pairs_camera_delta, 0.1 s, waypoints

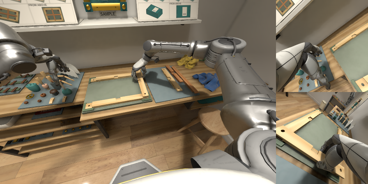R 14 -109 711, 10 66 75, -97 23 -8, 34, tips 14 24 134, 23 74 135, 6 74 135, -11 74 131. L -398 -85 488, 0 70 72, 23 70 -68, 104, tips 9 10 133, 25 -112 135, 6 -113 135, -11 -113 131. Base. Head -13 46. Camera 493, 0 -69 -72

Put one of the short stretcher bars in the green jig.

R: position x=-2 y=+3 z=+5 rotation rx=-0.8 ry=-0.2 rz=-1.3 grip=-15 thumb thumb_x=+2 thumb_y=+45 thumb_z=-19 index index_x=-1 index_y=-27 index_z=-10 middle middle_x=+0 middle_y=-14 middle_z=-5 ring ring_x=+0 ring_y=-7 ring_z=-2 | L: position x=+0 y=+0 z=+0 rotation rx=+0.1 ry=+0.0 rz=+0.0 | base forward=+0 left=-1 turn_left=+0.0 | head pan=-0.7 tilt=+0.0
